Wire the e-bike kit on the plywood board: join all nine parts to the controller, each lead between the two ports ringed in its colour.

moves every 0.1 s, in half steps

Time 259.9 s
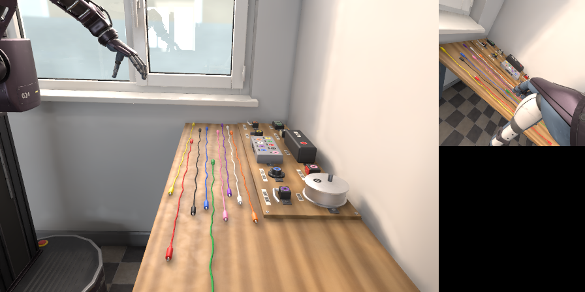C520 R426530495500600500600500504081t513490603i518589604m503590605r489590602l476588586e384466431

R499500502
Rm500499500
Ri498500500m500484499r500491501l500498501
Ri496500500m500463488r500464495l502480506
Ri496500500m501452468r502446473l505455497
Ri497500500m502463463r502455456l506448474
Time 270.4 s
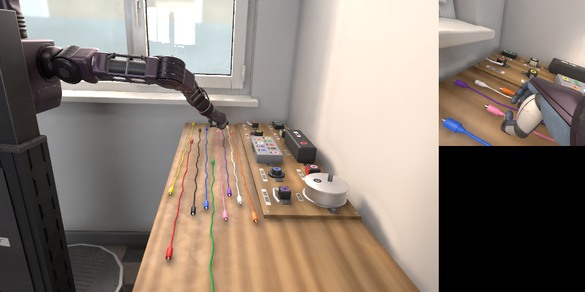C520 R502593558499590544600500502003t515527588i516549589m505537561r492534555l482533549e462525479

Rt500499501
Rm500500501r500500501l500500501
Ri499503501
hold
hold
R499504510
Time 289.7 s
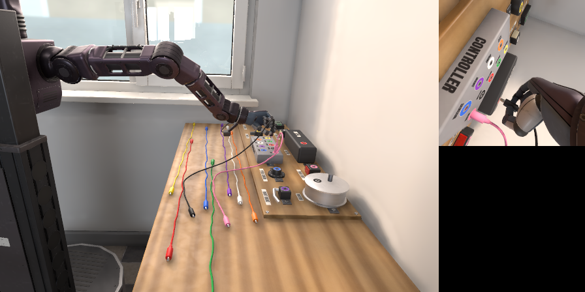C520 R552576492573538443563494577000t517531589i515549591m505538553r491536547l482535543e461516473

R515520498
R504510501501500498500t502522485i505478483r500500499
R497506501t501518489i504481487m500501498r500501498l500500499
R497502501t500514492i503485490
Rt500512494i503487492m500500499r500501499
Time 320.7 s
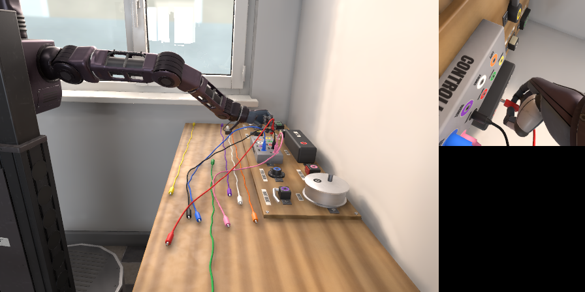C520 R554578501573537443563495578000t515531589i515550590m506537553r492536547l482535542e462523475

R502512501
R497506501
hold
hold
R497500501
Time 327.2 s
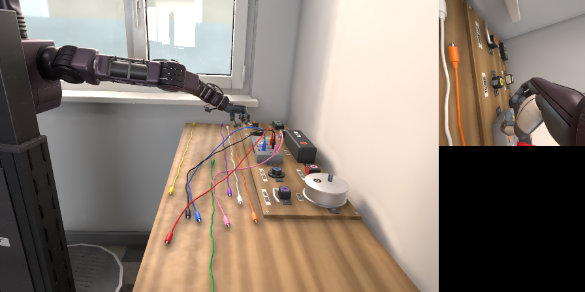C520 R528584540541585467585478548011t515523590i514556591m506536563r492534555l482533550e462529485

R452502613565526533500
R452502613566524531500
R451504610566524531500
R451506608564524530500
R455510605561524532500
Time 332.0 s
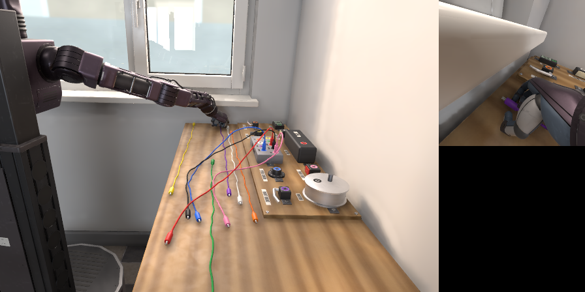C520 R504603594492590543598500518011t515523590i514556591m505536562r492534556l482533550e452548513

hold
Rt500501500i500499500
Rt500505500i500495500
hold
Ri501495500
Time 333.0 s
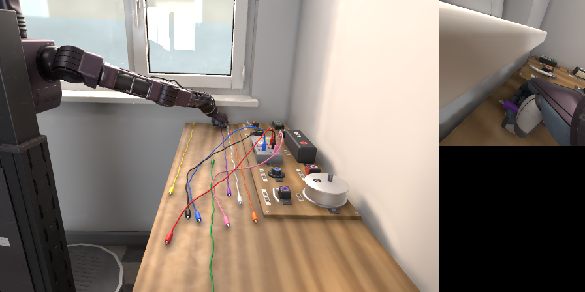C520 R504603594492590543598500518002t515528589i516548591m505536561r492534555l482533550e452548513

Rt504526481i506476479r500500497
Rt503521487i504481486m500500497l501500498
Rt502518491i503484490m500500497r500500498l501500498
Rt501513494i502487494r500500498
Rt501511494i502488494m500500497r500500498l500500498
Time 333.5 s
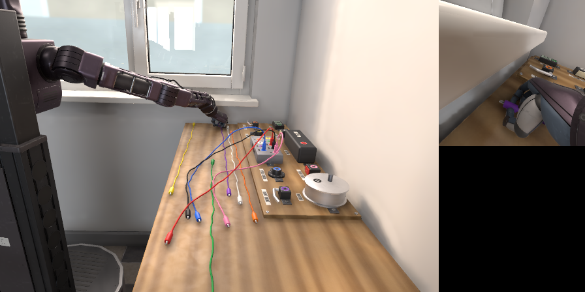C520 R504603594492590543598500518000t515529590i516548591m506536557r492533552l483533547e452548513

Rr500500498l500500498
hold
Ri501488492m500500498r500500498l500500498
hold
hold
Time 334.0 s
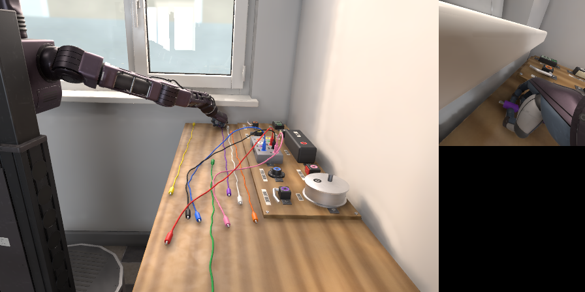C520 R504603594492590543598500518001t514529589i517548591m506536554r492533549l482533544e452548513

Rm500501499r500501498l500501499
hold
R496492499
R497486497
R499474496
R500462494499498497500t503512495r499501500l500501499
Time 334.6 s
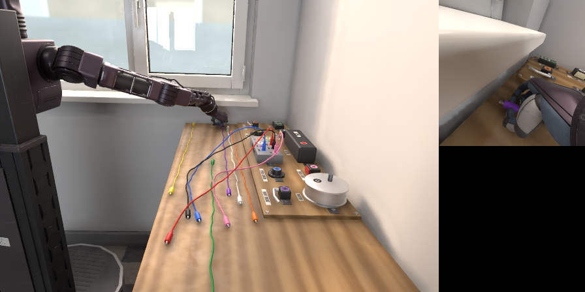C520 R504601594492590543598500518001t514529589i517548591m506537553r492534548l482534543e453547512

R504452480492496493500
R511448457483492486500
R523454427472486476500t502513493i501487491r500501499e531456442
R531460401461478469500
R536466384455474463500t503516491i502484489r500501499
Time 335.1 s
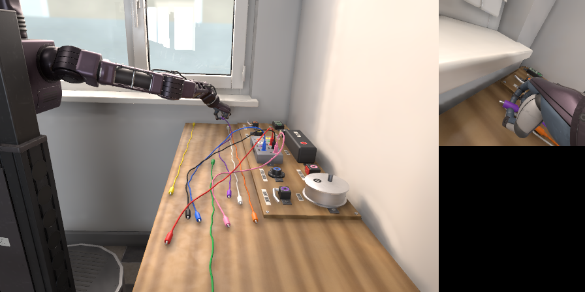C520 R509591581503596527596489527001t515529589i516548591m506537553r491535547l482535542e459538501

R539468374449474461500t503512494i502488493m500501499
R540472372448474459500t503515492i503486491
R540472372448474459500t502513493i503487492
R541472370448472459500t501512494i502488493
R541474368448472459500
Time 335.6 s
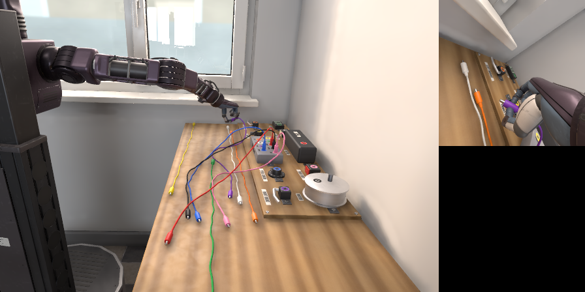C520 R520584549535593490580476555002t516529589i516548591m506538552r491536547l482535542e462525481

R541474370448472459500i502488493
R541476370448474459500
R541476370448474459500
R541476368448474459500
R541480375452474460500
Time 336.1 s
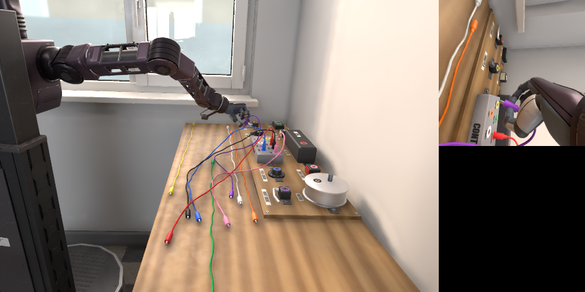C520 R532577517569565467556481581002t515529589i516548591m506538552r491536547l482535542e460511467

R543486383455476463500m500500501
R544496407463482470500
R543506436473488479500
R537518468483492486500
R528524490
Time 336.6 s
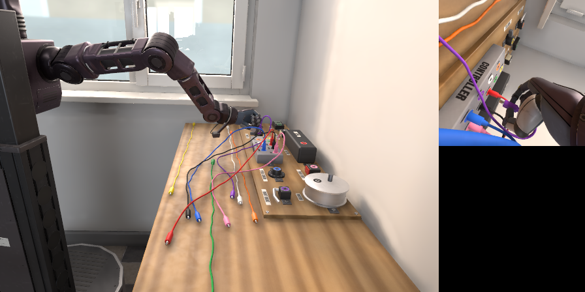C520 R543576496585538464541494591002t515529589i516548591m506538553r491536547l482535542e459510464

R516520501
R508512502
R501506503
R497504501
hold
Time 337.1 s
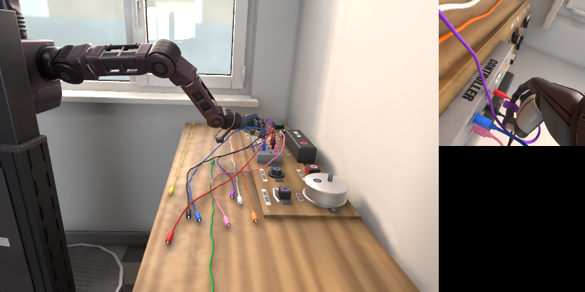C520 R546580496586537464540495591002t515529589i516548591m506538553r491536547l482535542e460514466

hold
hold
hold
hold
R499498504
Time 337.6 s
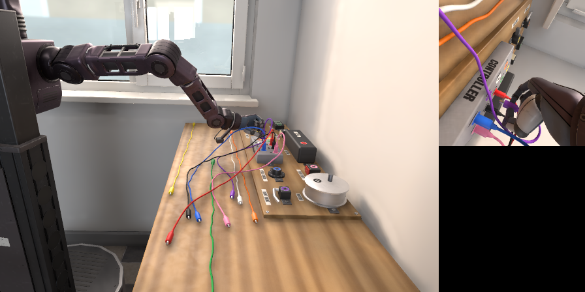C520 R545580496586537464540495591002t515529589i516548591m506538553r491536547l482535542e460514466

hold
hold
hold
R497506501500500494500
R497514503501500490500
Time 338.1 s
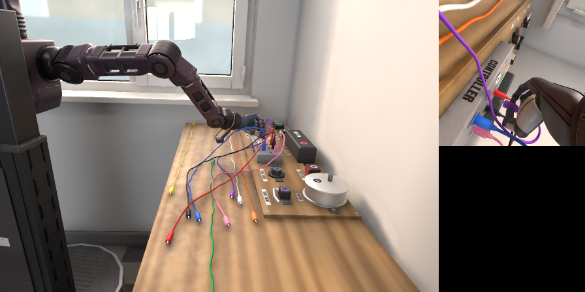C520 R546580497586537464540494591002t515529589i516548591m506538553r491536547l482535542e460514467

R497522503501500490500
R497524501500500492500
R496520501t503512495i502488492
R496516501
R497508501
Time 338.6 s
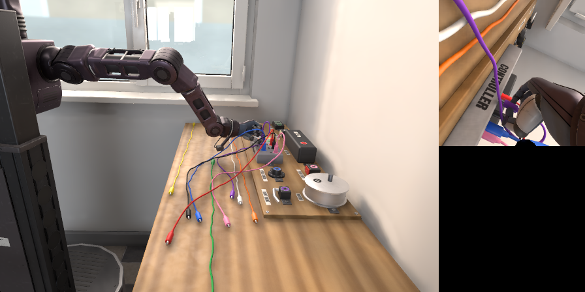C520 R545585497588531464540491591002t516529590i515548591m506538553r491536547l482535542e461519470

hold
R499506502t502515493i503486491
Rt502518490i504483488
R497506501t503520488i505481486
R497506501t504522486i505479483
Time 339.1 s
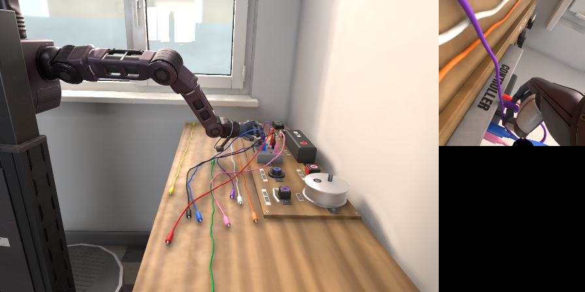C520 R545585497588531464540491591001t515529589i515548591m506538553r491536547l482535542e461520470

Rt504524484i506478481
Rt504525483i506477480
hold
R497504501
R497500501
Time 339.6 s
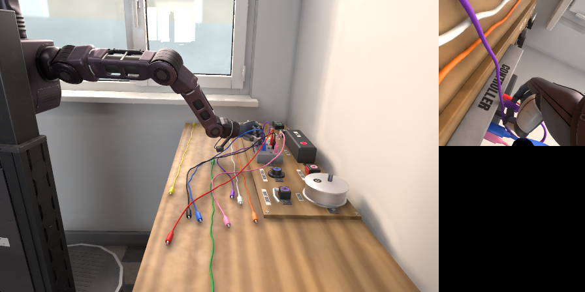C520 R545585497588531464540491591001t515530589i515548591m506538553r491536547l482535542e461520470

R499494502
R499484502499500502500
R497476501501500504500t504523484i506477481
R497472501500500508500t503519488i505480485m500500499r500501499
R497476501498500508500t503515492i504484489m500500498l500501499
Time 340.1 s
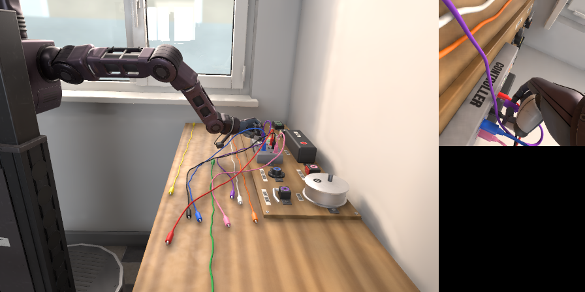C520 R546583497588533464540492591001t516530589i515548591m506538553r491536547l482535542e461516468

R497484501498500506500t501510495i502488493
R498490499499498504500
R498494499m500500501l500499501
R497494501499500502500
hold
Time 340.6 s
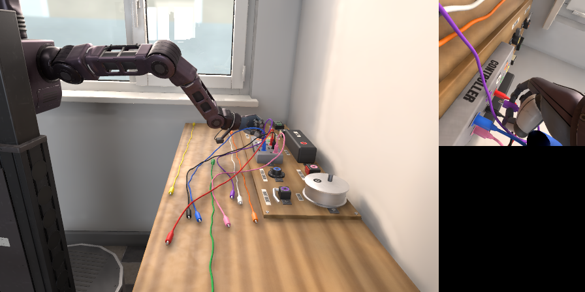C520 R545580497586536465540495592002t515529590i518548591m506538552r491537546l481535542e460514466

Ri500487492r500500501
hold
hold
hold
hold
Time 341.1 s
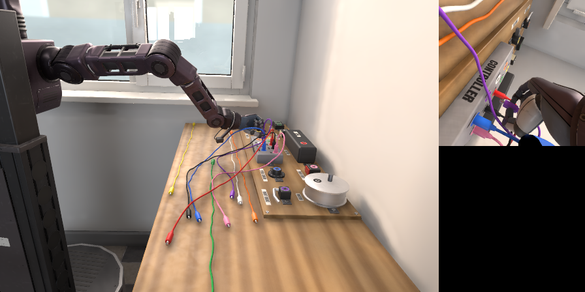C520 R545580497586537464540495591002t516528590i516548591m506538552r492537547l481535542e460514466

hold
R497500501
R498508499498500499500
R498516499497500497500
R498522499495500496500
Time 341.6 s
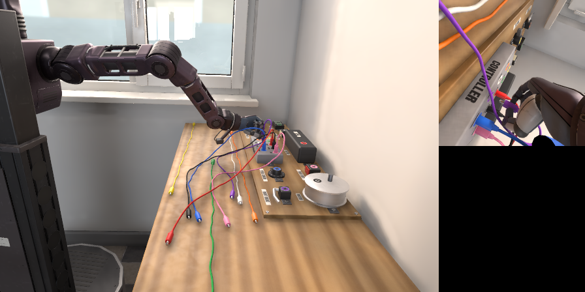C520 R545581497586536464540496592002t516528590i516548591m506538552r492537547l481535542e460515467

R497524501
R497520501
R497516501
R497508501
R497504501t501514493
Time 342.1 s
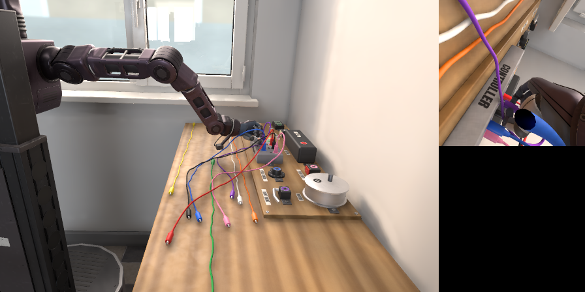C520 R545586496587534463540496592002t515528590i516548591m506538552r492537547l481535542e461518469

R499504502t501516491i503484490
R499506502t502519489i504482488
Rt503521487i504480485
Rt504523485i505478483
Rt505525482i506476480
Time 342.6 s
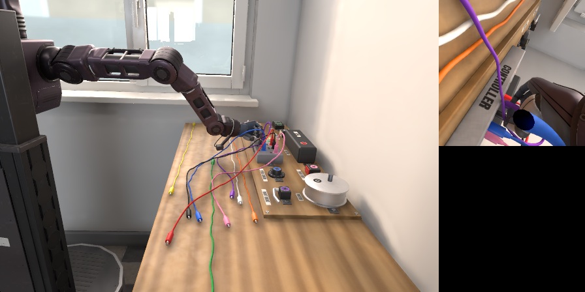C520 R546586497587534463540496592001t514529589i516548591m506538552r492537547l481535542e461519470

Rt505526481i506475479
hold
Rt506526481
hold
hold
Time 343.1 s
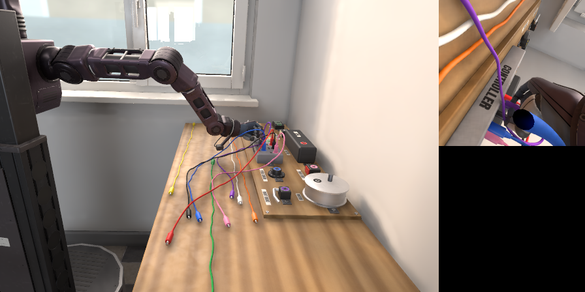C520 R546586497587534463540496592000t513530589i515548591m506538552r492537547l481535542e461519470

hold
R496502499504500499500
R496504499509500499500
R497506497511500497500
R496510499511500497500
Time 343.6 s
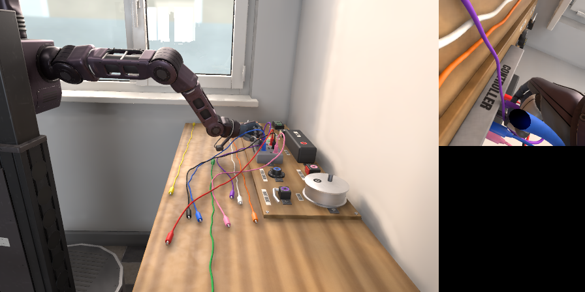C520 R545586496587535465540491591000t513531589i515548591m506538552r492537547l481535542e461519470

R496514499
R497518497504500499500
R497520497i507474478
R496524499
R496526499
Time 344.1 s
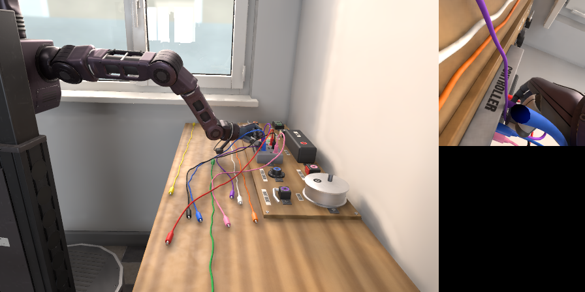C520 R545588496587535466540487591000t512532589i515550592m506538552r492537547l481535542e461521471

R498522499500500500500
hold
hold
R498512499494498506500
R499504502489498507500
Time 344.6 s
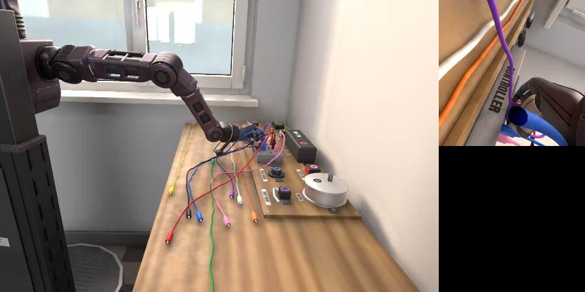C520 R545589495587535466540487591000t511534587i515551592m506538552r492537547l481535542e462522471

R499500504490498505500t508522484i508471476
R496498505
R497498503497500501500
R497500503
hold
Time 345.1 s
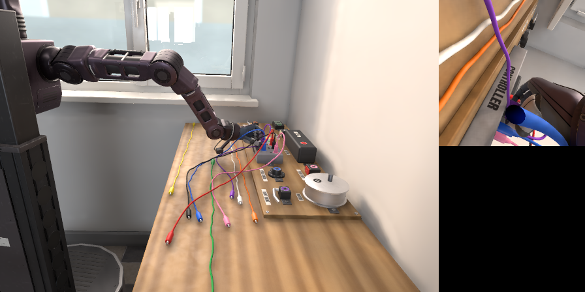C520 R545589495587535465540491591000t513533588i515551592m506538552r492537547l481535542e461520470

R497500503
hold
Rt506520486i507474479m500499501r500499501l501500501
Rt504510495i504484490m500499504r500498503l501499503
Rt502496502i500499498m500499508r500498506l501498505
Rt502490503i500505500m500500507r500498507l501498506
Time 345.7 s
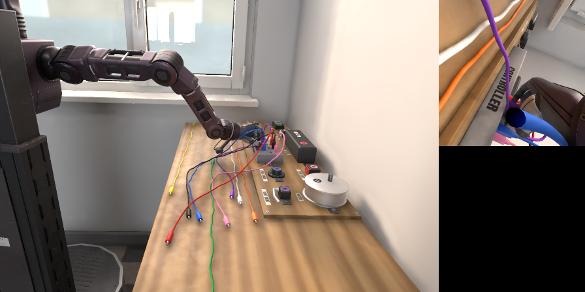C520 R545589496587536465540492591001t513530589i515551592m506537558r492534551l482533546e461520470

Rt502490502i499506499m500500505l500499504
Rt502491502i500506500l500500503
Rt501494501i500503500m499500503r500500501
Rt501496501i500501500m499500503r500500501
Ri500499500m499500504
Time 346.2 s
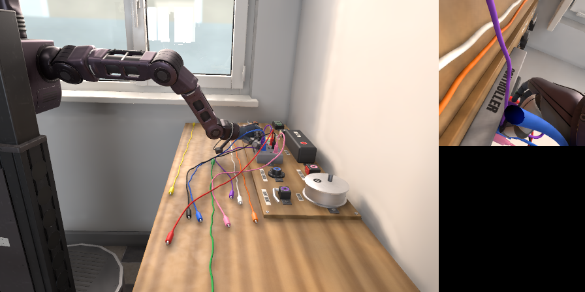C520 R545589496587536465540492591014t515520591i515557592m505537561r492534555l482533550e461520470

Rt500499500m500500504
R498498499m500500504
R493498502t500501500
R484494505m500501503
R472490508
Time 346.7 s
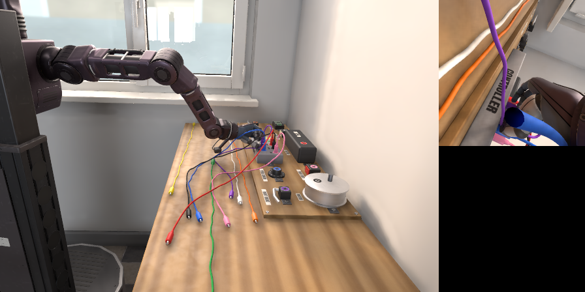C520 R543588497587536465540492591013t515521591i515556592m505537565r492534556l482533550e461519470

R458482506502502501500t500501500m500500499e495478477
R448478500507504504500t500501500
R444476493517510512500m500500498
R443478482529516522500t500501500
R445484476541522530500
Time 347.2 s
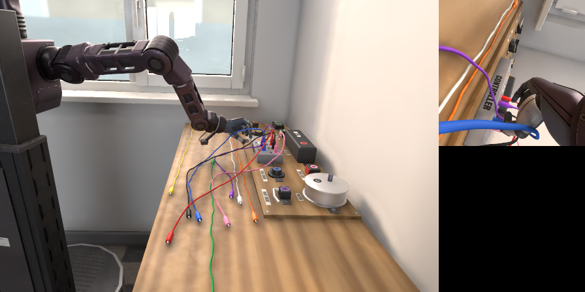C520 R531584495580549464548484586012t515522591i515556592m505537563r492534556l482533550e459511462

R449490469549528536500
R452496466556532541500
R453498464558532541500
R453500464558532541500
R453502464558532541500
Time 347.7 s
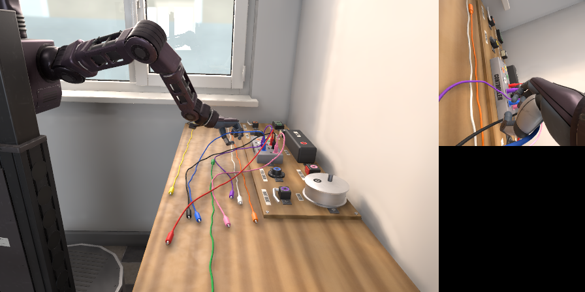C520 R518585487549585479575471559011t515522591i515556592m505537563r492534556l482533550e452502450

R453502462558534541500
R453502462558532541500
R454502460558532543500
R454504460558532543500
R453508462556532541500
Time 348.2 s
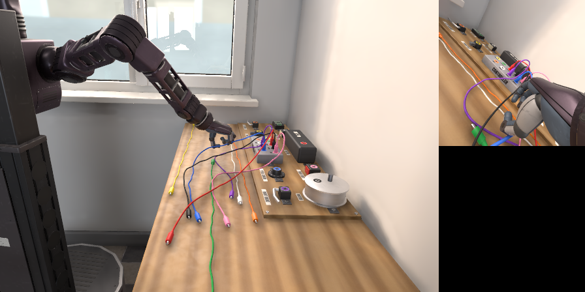C520 R507586479518598512595480525011t515522591i515556592m505537563r492534556l482533550e442501436

R456512465551530537500
R461518469544524533500
R471526478532518525500
R483528488521512515500
R490526497
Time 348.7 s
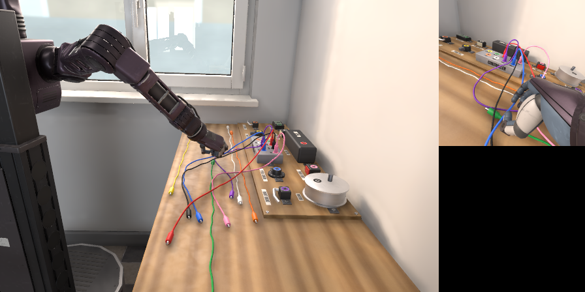C520 R499591473500590544600499502011t515522591i515556592m505537563r492534556l482533550e435506426

R496518499503502503500
hold
R499504502
hold
hold
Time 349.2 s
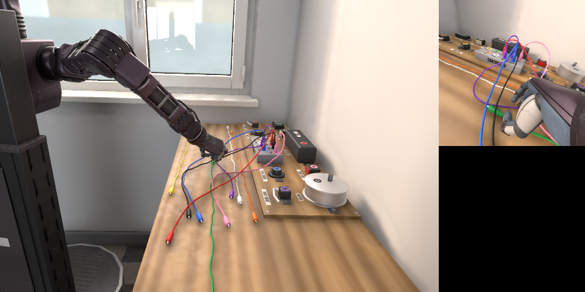C520 R499593473499590544600500502011t515522591i515556592m505537563r492534556l482533550e435509426

hold
R498506512498502499500
R499516523500504500500
R499528535500508500500
R500534540500510500500
R502534534
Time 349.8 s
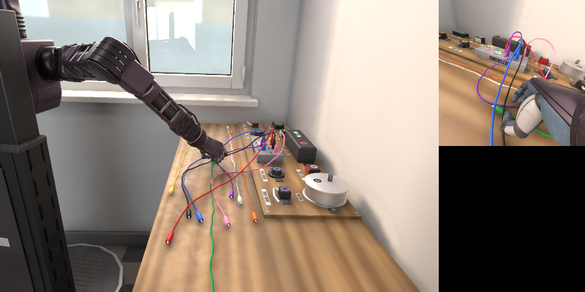C520 R499598478501590544600500498011t515522591i515556592m505537563r492534556l482533550e437514427

R504530522500504500500
R510522509
R513514504
R514508502t499501499
R510504501
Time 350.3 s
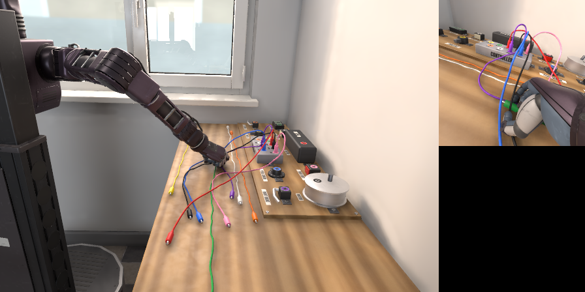C520 R501603481502590544600500496011t515522591i515554591m505537563r492534556l482533550e440519429

R508504502i499502501
R506504502t499501500
Ri499503502
Rt499500501
Ri499504503
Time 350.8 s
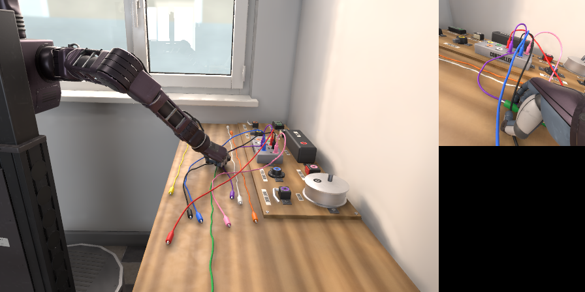C520 R502603481502590544600500496009t515523590i515554590m505537563r492534556l482533550e441519430

hold
Ri499505503
hold
Ri499506503
hold
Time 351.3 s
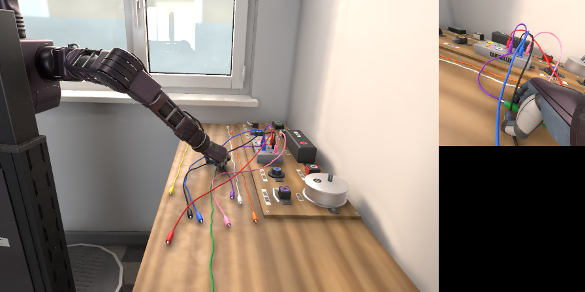C520 R502603481502590544600500496009t514523590i515554591m505537563r492534556l482533550e441519430

Rt499501501i498504504
Rt500505500i500497502
Ri500496501
Ri500501500
Rt500499500i500499500
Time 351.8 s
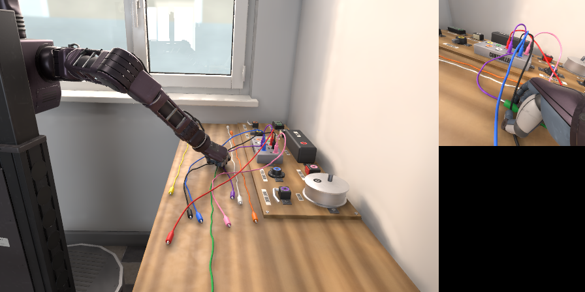C520 R503603481502590544600500496006t515525591i515552591m505537563r492534556l482533550e441519430

Rt500507497i501492497m500500499r500500499l500500499
Rt502517491i503483491m500500497r500500497l500500498
Rt503526483i505476483l501500498
Rt504526483i506477482m500500497l501500498
Rt503524485m500500497r500500498l501501498
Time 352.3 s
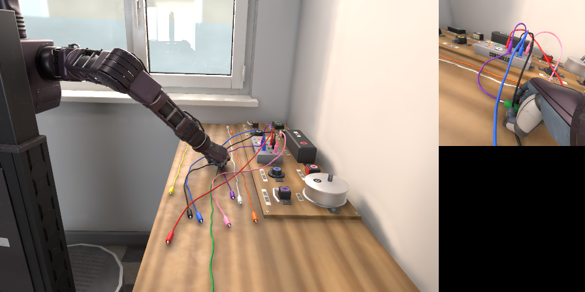C520 R502603481502590544600500496001t514530587i516551591m505537560r492534553l482533548e441519430

Rt504523486r500500498
R499500502t504523485i506475480m500500497r500500498l500500498
R499496502r500500498l500500498
R499486502t505524484m500500497r500500498
R499474502i507474479r500500498l500500498
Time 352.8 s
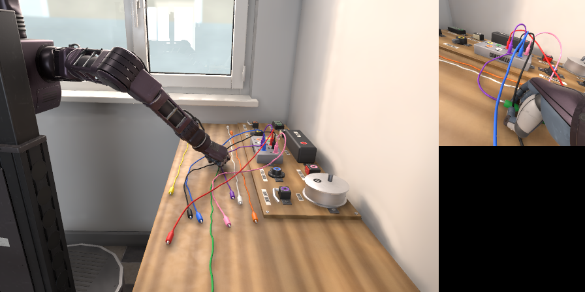C520 R503602481502590544600500496000t514531588i515551592m505537555r492534550l482534545e441518430

R497462501t505524483i507473477m500500498r500501498
R497460503m500501498l500501498
R497466503
R499478504r500501499
R499486502
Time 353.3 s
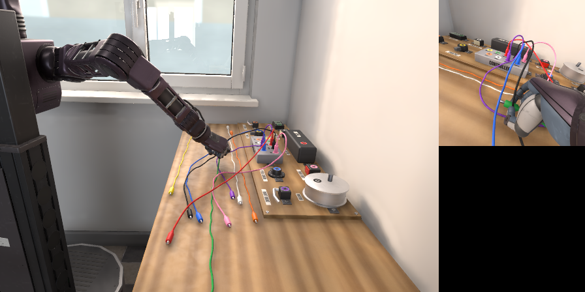C520 R502595481502590544600500496000t514532588i515552592m505538553r492535548l482535543e440511430

hold
R497496501r499501499
hold
hold
hold
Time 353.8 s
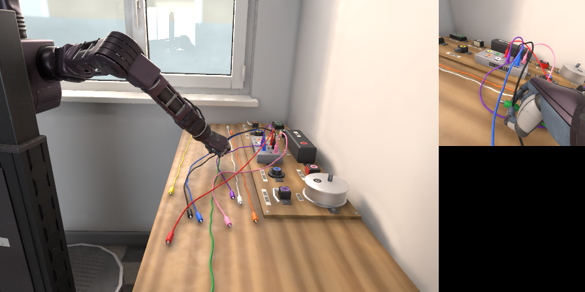C520 R502593481502590544600500496000t514532588i515552592m505538553r491536547l482535543e440510430

hold
hold
hold
R499498502499500497500
R508494509491496495500
R518488516480492490500
